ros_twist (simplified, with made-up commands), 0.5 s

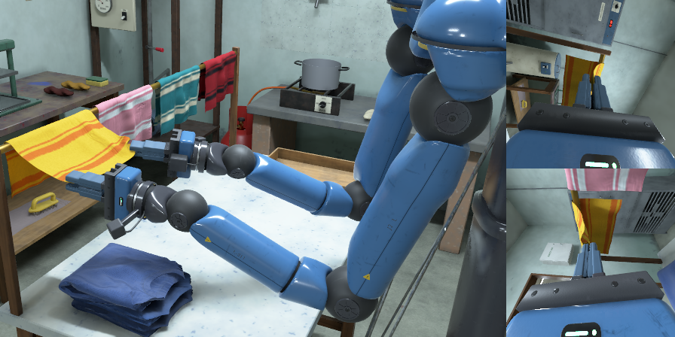R 651 -57 312, 98 15 10, 13 -16 -98, 2. L 703 136 314, 99 -14 9, -8 6 99, 8. Base. Camera 267 1033 759, 11 -91 -39, -99 -14 5

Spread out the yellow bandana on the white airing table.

right_twist: {linear: {x: -0.084, y: 0.014, z: 0.032}, angular: {x: 0.24, y: 0.21, z: -0.38}}
right_gripper: {position: 0.001}
left_twist: {linear: {x: -0.083, y: 0.014, z: 0.031}, angular: {x: 0.12, y: 0.25, z: -0.14}}
left_gripper: {position: 0.005}
cmd_vel: {linear: {x: 0.000, y: 0.000}, angular: {z: 0.000}}
